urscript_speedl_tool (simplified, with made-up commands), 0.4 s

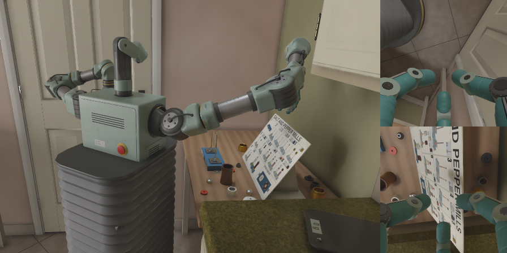R 413 277 1076, -2 100 0, 83 1 -55, 35, tips 0 -26 147, 22 13 147, -22 13 146. L -407 420 1370, 0 100 0, -89 0 45, 23, tips 0 20 147, 17 -10 147, -17 -10 147. Base. Camera 605, 1 33 95, 100 -4 0

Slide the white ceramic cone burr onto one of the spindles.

right: speedl(in_tool([-0.029, 0.207, 0.086, 0.00, 0.00, 0.49]), a=5)
right: rq_move(191)
right: set_thumb([0.000, 0.000, 0.000])
right: set_index([0.000, 0.000, 0.000])
right: set_middle([0.000, 0.000, 0.000])
left: speedl(in_tool([0.000, 0.000, 0.000, 0.00, 0.00, 0.00]), a=5)
left: rq_move(213)
left: set_thumb([0.000, 0.000, 0.000])
left: set_index([0.000, 0.000, 0.000])
left: set_middle([0.000, 0.000, 0.000])
set_base([0.000, 0.000, 0.000])
